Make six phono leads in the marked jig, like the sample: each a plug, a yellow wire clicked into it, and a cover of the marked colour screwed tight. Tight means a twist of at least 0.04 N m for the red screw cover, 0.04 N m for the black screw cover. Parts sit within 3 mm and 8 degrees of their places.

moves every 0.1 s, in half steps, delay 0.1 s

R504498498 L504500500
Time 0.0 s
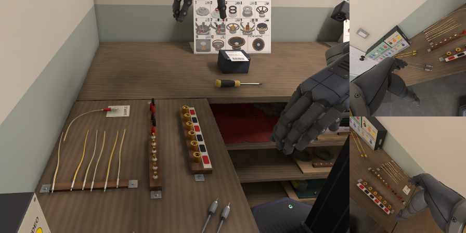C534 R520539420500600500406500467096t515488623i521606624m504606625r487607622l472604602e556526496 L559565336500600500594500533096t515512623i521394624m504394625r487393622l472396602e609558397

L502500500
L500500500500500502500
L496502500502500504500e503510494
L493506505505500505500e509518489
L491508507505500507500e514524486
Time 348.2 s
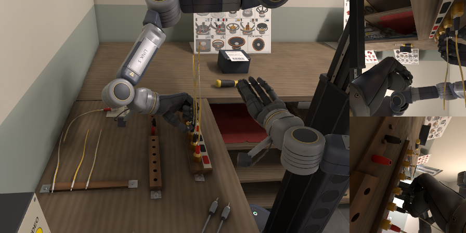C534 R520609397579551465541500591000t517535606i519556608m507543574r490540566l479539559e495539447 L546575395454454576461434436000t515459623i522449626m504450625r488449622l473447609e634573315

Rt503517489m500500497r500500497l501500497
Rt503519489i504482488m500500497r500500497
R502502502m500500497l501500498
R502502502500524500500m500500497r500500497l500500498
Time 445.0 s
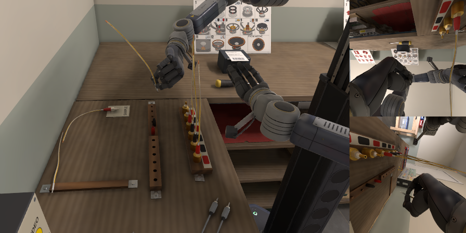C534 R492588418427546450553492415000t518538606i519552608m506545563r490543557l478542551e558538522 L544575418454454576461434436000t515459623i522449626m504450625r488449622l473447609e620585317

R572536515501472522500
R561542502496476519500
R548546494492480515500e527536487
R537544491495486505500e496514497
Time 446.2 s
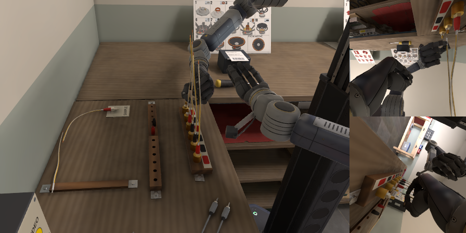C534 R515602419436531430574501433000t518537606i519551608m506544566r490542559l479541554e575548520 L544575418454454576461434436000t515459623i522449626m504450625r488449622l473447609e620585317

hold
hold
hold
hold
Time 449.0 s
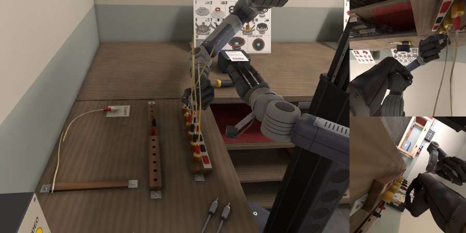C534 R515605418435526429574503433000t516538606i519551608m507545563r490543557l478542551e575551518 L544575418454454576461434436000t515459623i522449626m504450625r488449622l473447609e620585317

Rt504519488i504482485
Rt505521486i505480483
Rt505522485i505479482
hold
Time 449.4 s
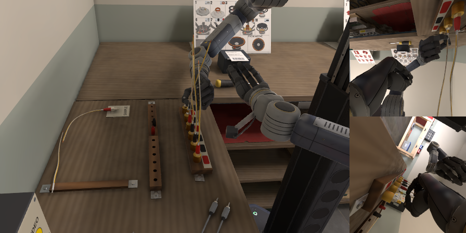C534 R515605418435526429574503433000t516538606i519551608m507545563r489543556l478542551e575551518 L544575418454454576461434436000t515459623i522449626m504450625r488449622l473447609e620585317

hold
hold
hold
hold
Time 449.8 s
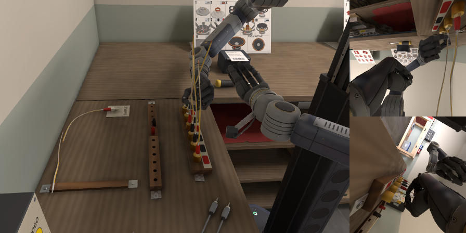C534 R515605418435526429574503433000t516538606i519551609m507545563r489543556l478542551e575551519 L544575418454454576461434436000t515459623i522449626m504450625r488449622l473447609e620585317

hold
R500502500
R500498500
R500496500
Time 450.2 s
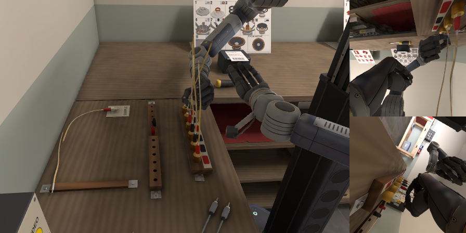C534 R515605418435526429574503433000t516538606i519551609m507545563r489543556l478542551e575551519 L544575418454454576461434436000t515459623i522449626m504450625r488449622l473447609e620585317

Rt505520486i505480483
R502496500t505516490i504484487m500500499r500500499l500501499
Rt504512493i503488490m500501498r500501498
Rt504510494i503489492m500500499
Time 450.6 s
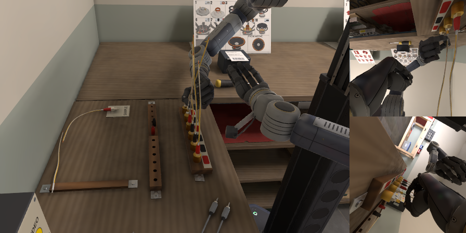C534 R515605418435526429574503433000t516538606i519551609m507545562r490543556l478542551e575551519 L544575418454454576461434436000t515459623i522449626m504450625r488449622l473447609e620585317

R500500498r500500499
Rm500500501r500500501l501499500
hold
hold
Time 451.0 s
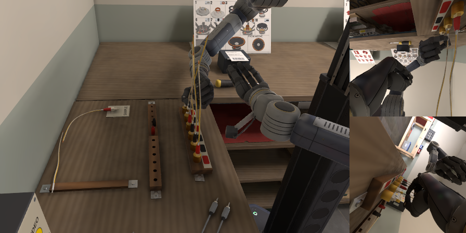C534 R515605418435526429574503433000t517538606i519551608m507545562r490544555l478542550e575551519 L544575418454454576461434436000t515459623i522449626m504450625r488449622l473447609e620585317

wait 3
Rt502506497i501494496
R502502500t500501500i500499500
Rt500499500i500501500
Rt500497500i500503500
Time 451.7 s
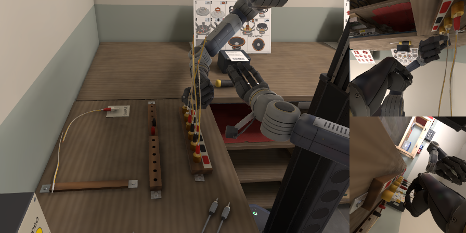C534 R515605418435526429574503433000t517538607i519552609m507546562r490544556l478542550e575551519 L544575418454454576461434436000t515459623i522449626m504450625r488449622l473447609e620585317

Rt500495500i499504500
R504500500t501493500i499510500m500499503r500498502l500499502
R515494510t501497500i499508499m500499506r500499503l501498505
R525488523502498500500m500500507r500498506l500499504e511462511
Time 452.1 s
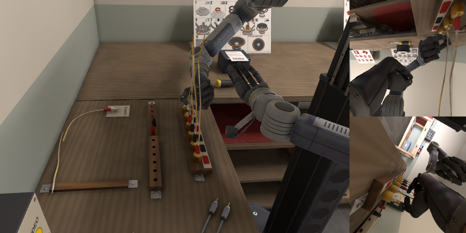C534 R515605419435526429574503433005t517532606i518559609m507545564r490543557l478541551e575551519 L544575418454454576461434436000t515459623i522449626m504450625r488449622l473447609e620585317

R519478542508488497500m500500506r500499503l501499506e483430522
R505472554513478492500m500499505r500497504e453414524
R475472558519468488500m500500502r500498504l501499504e424418518
R449472557524462485500m500500502l500500502e398428505
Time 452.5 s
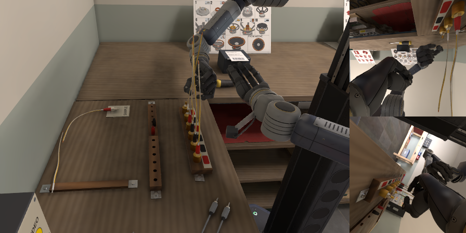C534 R518600429445534424582504442006t517532606i518562608m507544572r490540563l479539558e572537523 L544575418454454576461434436000t515459623i522449626m504450625r488449622l473447609e620585317

R438474548526458485500m500500502l500500501
R437478540526458485500r500501501
R445480531525460487500r500501501
R458484521521466489500
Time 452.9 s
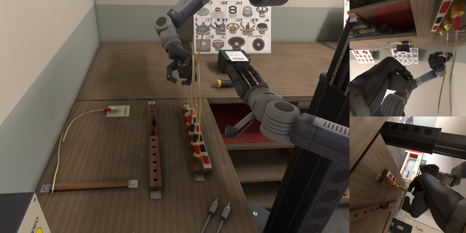C534 R506596439475555420596502472006t517532606i518562608m507544574r490540565l478539560e547523520 L544575419454454576461434436000t515459623i522449626m504450625r488449622l473447609e620584317

R479492511513480494500
R496496502
hold
hold
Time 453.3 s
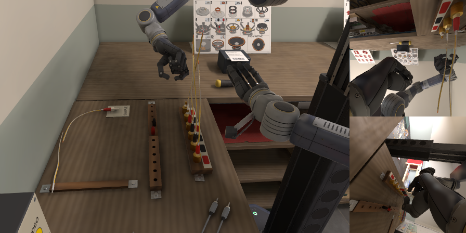C534 R502595441488562422599500485006t517532606i518562608m507544574r490540566l479539560e534518515 L544575418454454576461434436000t515459623i522449626m504450625r488449622l473447609e620584317

hold
hold
Rt500499501i500501502
Rt500492509i498509511
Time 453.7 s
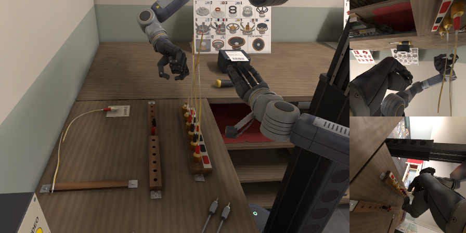C534 R502595441487562422599500484006t517532606i518562608m507544574r490540566l479539560e535518515 L544575418454454576461434436000t515459623i522449626m504450625r488449622l473447609e620584317

Rt501480517i497526517
Rt500466516i498535513
Rt498467507i500528504
Rt497478500i500516498
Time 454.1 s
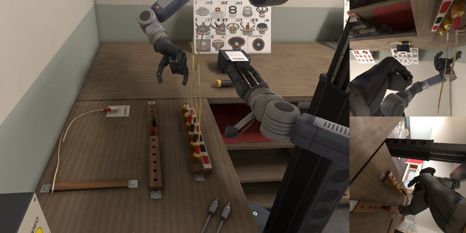C534 R502595441487562422599500484051t518504625i515596626m507544574r490540566l479539560e535518515 L544575418454454576461434436000t515459623i522449626m504450625r488449622l473447609e620584317

Rt498489498i500506498
hold
hold
R497502494500496500500t500509501i500492501
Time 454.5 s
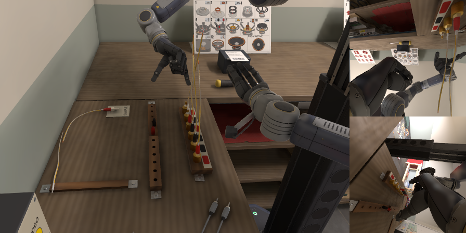C534 R502595441487562422599500484071t515488623i515604624m507544574r490540566l479539560e535518515 L544575418454454576461434436000t515459623i522449626m504450625r488449622l473447609e620584317

R493506489500494500500t500517501i500488501
R490510483500492500500t500516501i500489500
R490512481500490500500t499513500i500494499
R487514479500490500500t499514500i500492499
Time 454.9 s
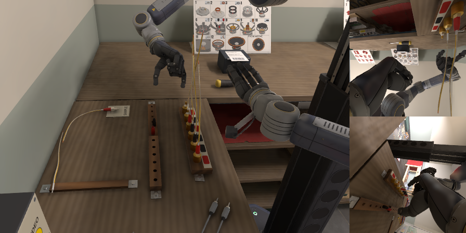C534 R500596439492561422599500489047t515505624i515590626m507544574r490540566l479539560e531520513 L544575418454454576461434436000t515459623i522449626m504450625r488449622l473447609e620584317

R487516477500490500500t500514500i500489500
R485516476500490500500t500512500i500489500
R483516474502490500500t500509500i500488500
R485518474502488500500t500508500i500488500
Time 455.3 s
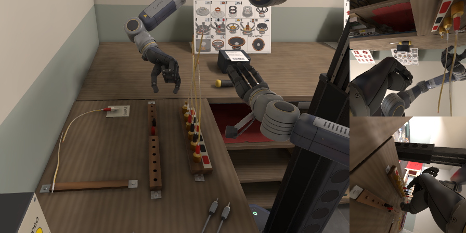C534 R497600434498561421600500497026t515520624i515578626m507544574r490540566l479539560e523524509 L544575418454454576461434436000t515459623i522449626m504450625r488449622l473447609e620584317

R485518474500488502500t500508500i500488500
R483518474500490502500t501508498i501490498r500500499l500500499
R483518474500490500500t500501500i500496500r500500501l501500500
R485516476500488500500t501506498i501492498r500500499
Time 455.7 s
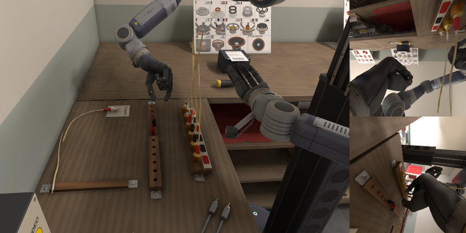C534 R493604429505562422600500506009t515530624i516564625m507544574r490540565l478539559e516528502 L544575418454454576461434436000t515459623i522449626m504450625r488449622l473447609e620584317

R487514477500488500500t502519494i503480493m500500497r500500498l500500498
R485514480500490500500t500501500i500498500m499500500r500500501l500500501
R487512479500492500500t500508498i501493498m500500499r500500499l500500499
R490510483500492502500t499491503i498511503m500500502r500500501l500500501
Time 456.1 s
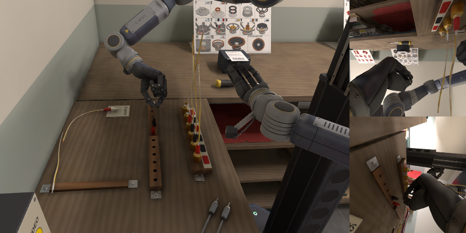C534 R489608424512562422599499515000t516537622i517554623m506544573r490540565l479539559e509532494 L544575418454454576461434436000t515459623i522449626m504450625r488449622l473447609e620584317

R494508487500492502500r500500501
hold
hold
hold
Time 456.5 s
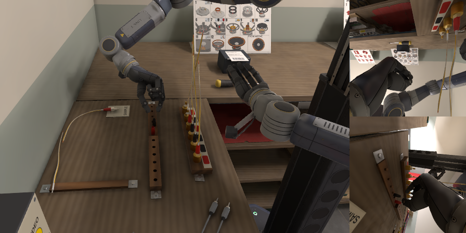C534 R488610422515562423598500519008t515531624i515563625m506544574r490540566l478539559e506534489 L544575418454454576461434436000t515459623i522449626m504450625r488449622l473447609e620584317

Rt500499500
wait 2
R501504496
R503512490
R504520485
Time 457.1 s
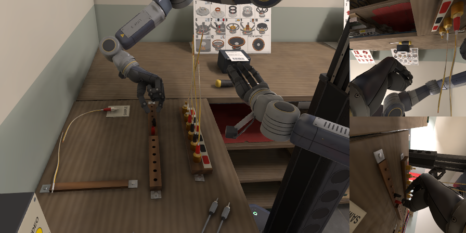C534 R488610421515562423598500519009t515530624i515563625m506544574r490540566l478539559e506534489 L544575418454454576461434436000t515459623i522449626m504450625r488449622l473447609e620584317

R504522483
R506522483
R504520485
R505514489
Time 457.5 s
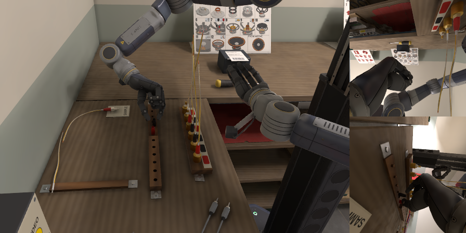C534 R489615418515562423598500519009t515530624i515563625m506544574r490540566l478539559e505538486 L544575418454454576461434436000t515459623i522449626m504450625r488449622l473447609e620584317

R503508494
R502502498500500500500
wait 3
Rt500504500i500498500
Ri500497500
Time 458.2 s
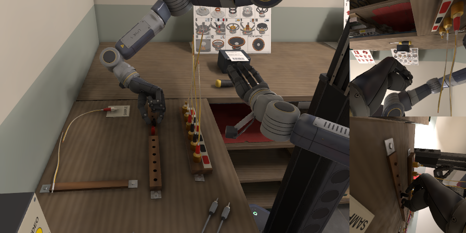C534 R489617417515562423598500519009t515530624i515563625m506544574r490540566l478539559e505540485 L544575418454454576461434436000t515459623i522449626m504450625r488449622l473447609e620584317

Rt500504500
Rt500504500i500497500
Rt500504500i501497500
Rt500504500i501497500
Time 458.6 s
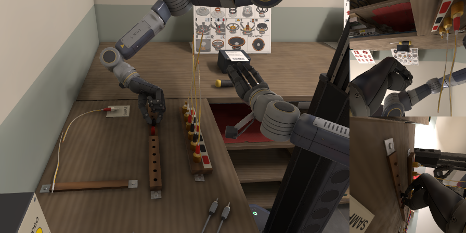C534 R489617417515562423598500519002t515535624i516560625m506544574r490540566l478539559e505540485 L544575418454454576461434436000t515459623i522449626m504450625r488449622l473447609e620584317

Rt500501500i500499500
Rt500505498i500495498m500499498r500500498l501500498
Rt501505498m500500497r500500497
Rt501507498i501494498m500500497r500500497l501500497
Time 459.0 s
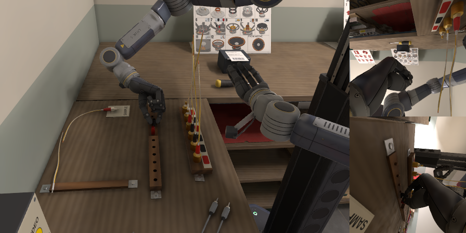C534 R489617417515562423598500519000t515536624i516559625m507544574r490540566l479539559e505539485 L544575418454454576461434436000t515459623i522449626m504450625r488449622l473447609e620584317

Rm500500497r500500497
Rm500500497r500500497l500500498
R502498500m500500497r500500497l500500498
R502492500m500500497l500501498
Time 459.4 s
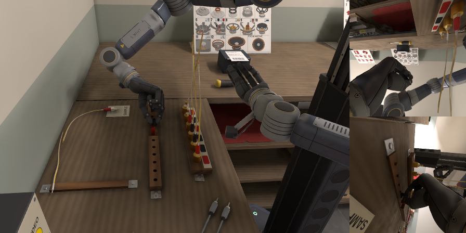C534 R489617417515562423598500519000t515537624i516558625m507544569r490540561l479539556e505539485 L544575418454454576461434436000t515459623i522449626m504450625r488449622l473447609e620584317

R502484500
R502476500m500500497r500501499l500501499
R502470500e501476508
R500458500500504500500e504466514
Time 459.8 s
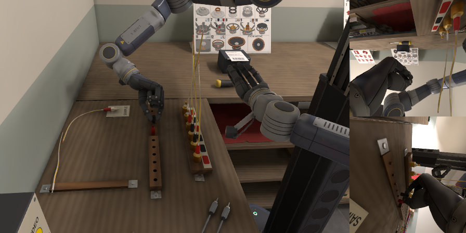C534 R489613417515562423598500519000t515537624i516558625m507544566r490540559l479540554e505538486 L544575418454454576461434436000t515459623i522449626m504450625r488449622l473447609e620584317

R500442502498510500500r499501499l500500499
R501424506498512500500
R503408512498514498500
R514396516498514498500
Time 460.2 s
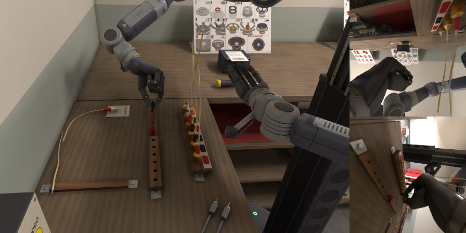C534 R488599418509561421599500511000t515537624i516558625m507544565r490541559l478541553e507529492 L544575418454454576461434436000t515459623i522449626m504450625r488449622l473447609e620584317

R525390521498514500500e549424550
R537384526498516500500
R550382526496516499500e582438560
R559384523496516499500e593474563
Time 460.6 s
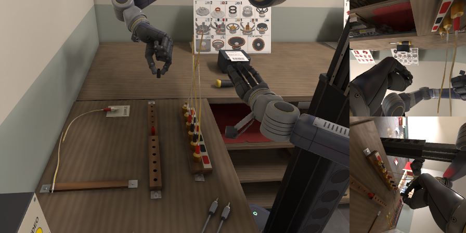C534 R494574423499560420600500499000t515537624i516558625m507544565r490541558l478541553e519513503 L544575418454454576461434436000t515459623i522449626m504450625r488449622l473447609e620585317

R561386517496514500500e594498559
R559388507498514500500e586502546
R558396495498514498500e575498533
R562414482496514499500e564506524
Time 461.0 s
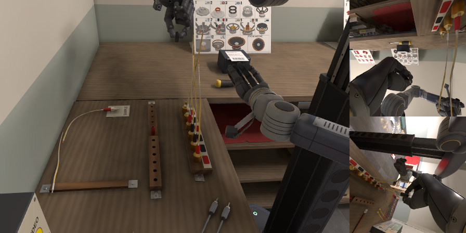C534 R507549426489559420599500487000t515537624i516558625m507544565r490541558l478541553e539508516 L544575419454454576461434436000t515459623i522449626m504450625r488449622l473447609e620585317

R565438474496514500500e557514521
R561478474496512500500e551516518
R552510479496510499500
R531514488498506498500
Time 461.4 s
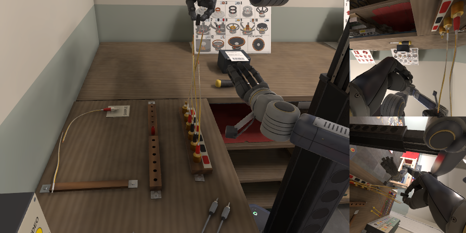C534 R519540421481558420597500477000t515537624i516558625m507544565r490541558l478541553e552509520 L544575418454454576461434436000t515459623i522449626m504450625r488449622l473447609e620585317

hold
R502500500500500500500
hold
R502498498
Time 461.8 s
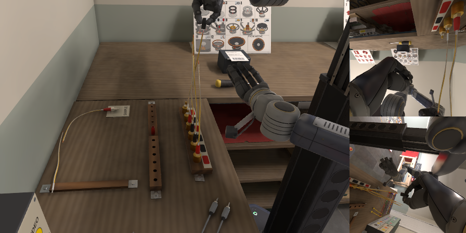C534 R522542421480558421597500475000t515537624i516558625m507544565r490541558l478541553e556510521 L544575418454454576461434436000t515459623i522449626m504450625r488449622l473447609e620585317

hold
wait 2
R500500498
R500502498
R502508498
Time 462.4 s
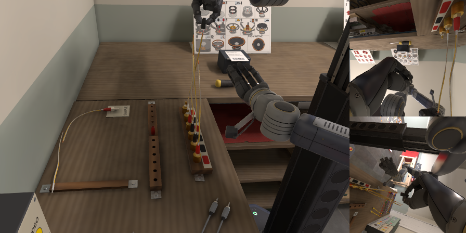C534 R521542420480557421597500476000t515537624i516558625m507544565r490541558l478541553e555510521 L544575418454454576461434436000t515459623i522449626m504450625r488449622l473447609e620585317

R504512500
R504514500
R502514500
R502516498
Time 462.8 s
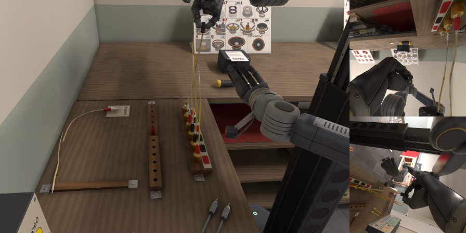C534 R522544420480557421597500475000t515537624i516558625m507544565r490541558l478541553e555512521 L544575418454454576461434436000t515459623i522449626m504450625r488449622l473447609e620585317

R502520498
R496524499
R488528498
R484534498
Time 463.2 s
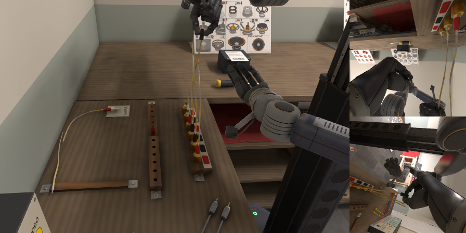C534 R521549420480557420597499476000t515537624i516558625m507544565r490541558l478541553e554514522 L544575418454454576461434436000t515459623i522449626m504450625r488449622l473447609e620585317

R486536500
R492522499
hold
hold
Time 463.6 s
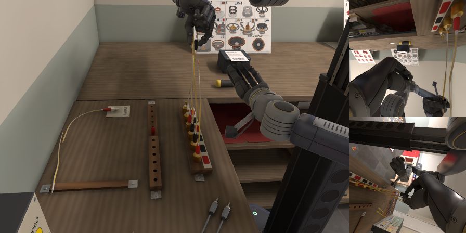C534 R518555420480557420597499476000t515537624i516558625m507544565r490541558l478541553e551517521 L544575418454454576461434436000t515459623i522449626m504450625r488449622l473447609e620585317

hold
hold
R500514500500488500500t502507498i501493498r500501499
R496530500500474502500t502508498l500501499
R490548501500460502500i501492498m500501499r500501498
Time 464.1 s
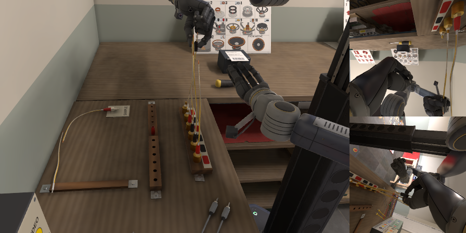C534 R518557420485557419598500482000t516537624i516558625m507544565r490542558l478541553e549518521 L544575418454454576461434436000t515459623i522449626m504450625r488449622l473447609e620585317

R488562501502450500500m500501498
R488576500504444500500l500500499
R488584498504444501500
R490586497504444501500
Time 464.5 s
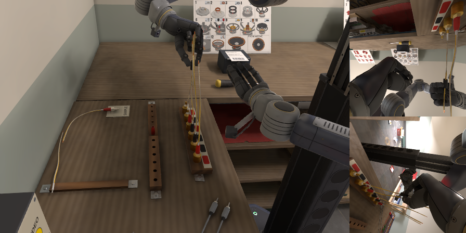C534 R516572421517558420598500520000t516537624i516558625m507545563r490542557l478541551e530525513 L544575418454454576461434436000t515459623i522449626m504450625r488449622l473447609e620585317

R492582497504444501500
R492574497502444502500
R493568495502444502500t500509497r500501499e428508412
R495554495502444504500e429474404
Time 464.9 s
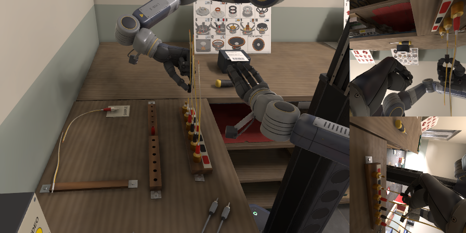C534 R514590421548559435580500560000t516537624i516558625m507545563r490542556l478541551e512534497 L544575418454454576461434436000t515459623i522449626m504450625r488449622l473447609e620585317

R495540493502444504500e439470401
R495532491502444504500e451476401
R497528492502444504500e461484402
R499524492500444504500e473494411
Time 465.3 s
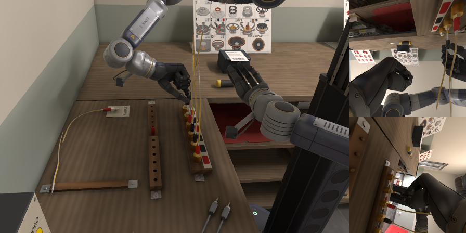C534 R514599421570561462548500588000t515537624i516558625m507545563r490543556l478541551e499529475 L544575418454454576461434436000t515459623i522449626m504450625r488449622l473447609e620585317

R501522492500448502500e482504422
R503522496500468502500
R502518500
R502516502
